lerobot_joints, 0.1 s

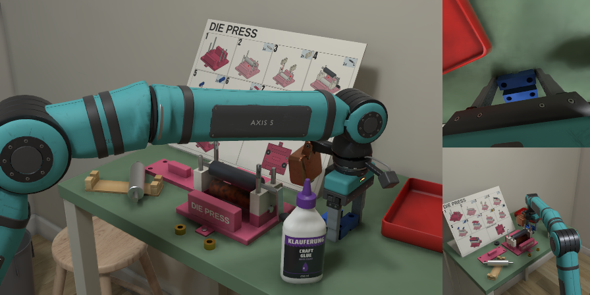R joints 46 23 74 0 82 -121, 637 -592 13, 0 0 -100, -97 26 0, 82. Camera -274 -767 578, 82 40 -41, 43 -90 -1
{"j1.pos": 45.8, "j2.pos": 22.9, "j3.pos": 74.4, "j4.pos": 0.1, "j5.pos": 82.5, "j6.pos": -120.9, "grip.pos": 74}

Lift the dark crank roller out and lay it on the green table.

{"j1.pos": 45.8, "j2.pos": 22.8, "j3.pos": 73.6, "j4.pos": 0.1, "j5.pos": 83.4, "j6.pos": -120.9, "grip.pos": 74}
